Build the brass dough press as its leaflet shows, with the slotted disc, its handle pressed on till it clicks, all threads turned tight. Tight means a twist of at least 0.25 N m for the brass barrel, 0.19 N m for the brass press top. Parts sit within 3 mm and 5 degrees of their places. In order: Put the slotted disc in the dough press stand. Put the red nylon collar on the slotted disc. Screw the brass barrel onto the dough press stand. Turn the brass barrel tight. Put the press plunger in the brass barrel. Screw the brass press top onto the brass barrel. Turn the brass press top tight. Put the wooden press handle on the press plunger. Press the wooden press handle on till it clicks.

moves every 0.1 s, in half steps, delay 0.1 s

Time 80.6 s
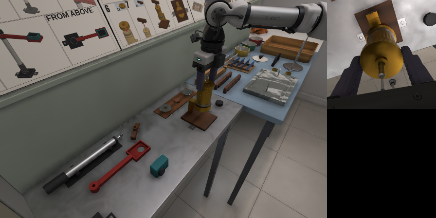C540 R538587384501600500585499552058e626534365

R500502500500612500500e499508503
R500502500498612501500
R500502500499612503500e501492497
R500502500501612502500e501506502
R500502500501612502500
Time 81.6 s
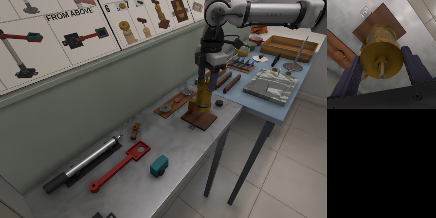C540 R538588384502600499521498402058e625529363

hold
hold
R498502501500500500511
hold
hold
hold
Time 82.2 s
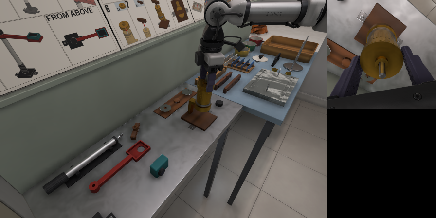C540 R538588384502600499515498401069e625529363

R500500500501474502500
R500498500500432500500
R500500500502398499500e502530512
R500500500502384499500
R500502500500382500500
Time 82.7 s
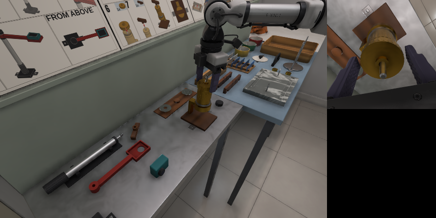C540 R538588384501600500561499421069e626534365

R501500502500382500500
R500500500500382500500
R500500500502382499500
R500500500500384500500
R500500500500384500500
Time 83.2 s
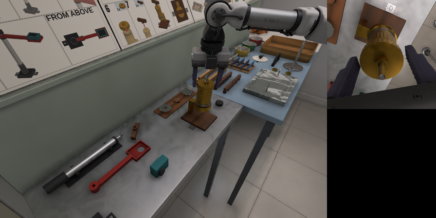C540 R538588384501600500599499511069e626540367

R500500500500382500500
R500502500502382499500
R500500500502382499500
R499500498499384498500
R500500500499384498500
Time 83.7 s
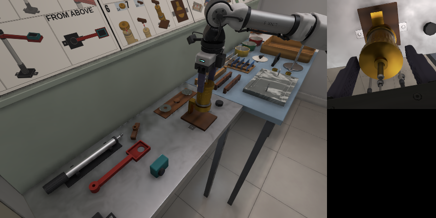C540 R538588384500600501542499591069e626545369

R498500501500382500500e498502501
R500502500500382500500e502494499
R502500499500382500500
R500500500500382500500
R500500500500382500500e498504501
